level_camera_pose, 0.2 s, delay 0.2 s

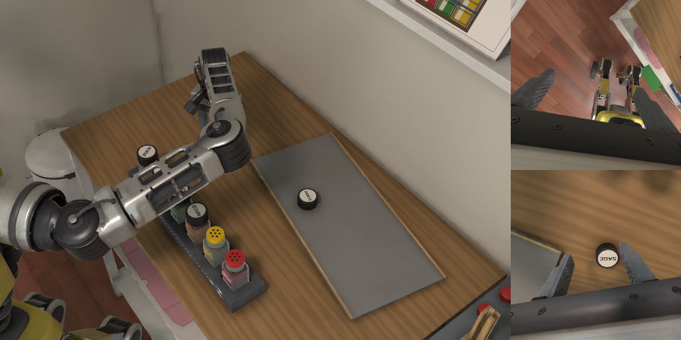R -96 1056 1093, -1 100 -1, -91 0 42, 64. L -662 804 1087, 0 100 0, 95 0 -31, 110. Base. Camera 1973, 0 74 67, 100 0 0
R476764523499600499409500542064 L334701522500600500595500469110 B500500500

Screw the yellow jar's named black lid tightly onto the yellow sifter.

R478774535500600500402500519064
